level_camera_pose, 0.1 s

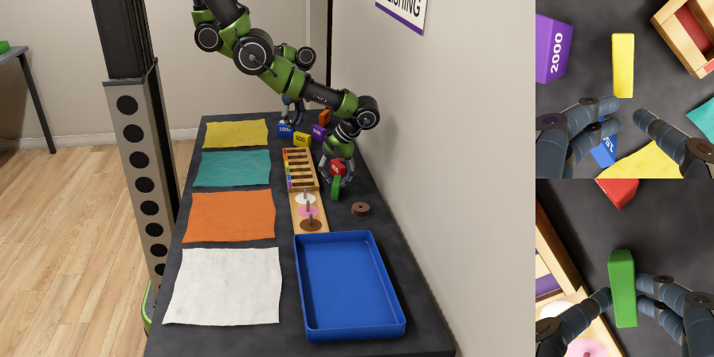R 178 685 1141, 0 100 0, 97 0 -26, 17, tips 0 -18 145, 12 16 147, -12 16 147. L 64 650 1513, 0 100 1, -71 1 -70, 11, tips 0 16 146, 12 -14 146, -12 -11 147. Base. Camera 737, -2 50 86, 100 5 0
R545671535500600500597500474017t500500500i500500500m500500500 L516663628500600501429501430011t500500500i500500500m500500500 B500500500

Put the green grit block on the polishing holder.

R544671535500600500597500474002t500512495i500489496m500489496 L519659626501600503431503428046t500516500i500482500m500480500
